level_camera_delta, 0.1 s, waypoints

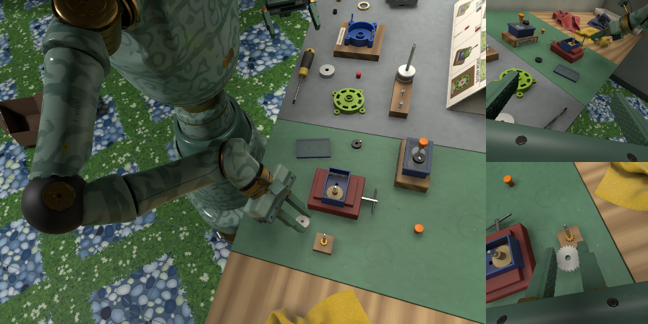R 12 707 283, 61 72 -33, -48 1 -88, 25. L 37 637 789, 19 23 -95, -97 -10 -21, 110. Base. Camera 798, -13 84 52, 99 16 0

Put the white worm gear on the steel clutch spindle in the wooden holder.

R518494489500500500490 L500499500 B500500500
